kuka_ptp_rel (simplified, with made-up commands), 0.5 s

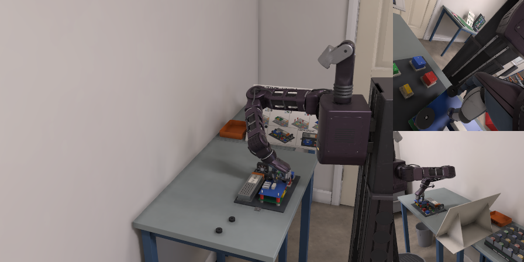R joints 89 27 -115 123 114 -69 -95, 250 -49 66, 0 0 -100, -100 1 0, 19, tips 13 19 104, 12 63 106, 6 37 62, -8 34 55, -18 33 49. Torso joints 650. Base. Camera 288 1503 992, 17 -90 -41, -98 -17 -5

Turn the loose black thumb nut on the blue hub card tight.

PTP_REL {A1 -0.37, A2 2.82, A3 -1.60, A4 6.96, A5 -3.99, A6 2.22, A7 4.36}
GRIP(17.2)
SET_index({index_x 1.3, index_y 0.9, index_z -0.1})
